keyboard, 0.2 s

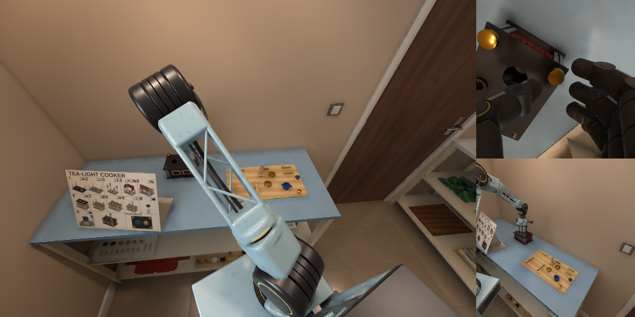R -273 732 734, -1 100 0, 55 0 -84, 32, tips 0 -29 176, 30 26 178, 0 27 178, -30 26 178. Base. Camera 1757, 0 70 71, 100 0 0

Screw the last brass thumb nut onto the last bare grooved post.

> d6 s2 index 0 2 1
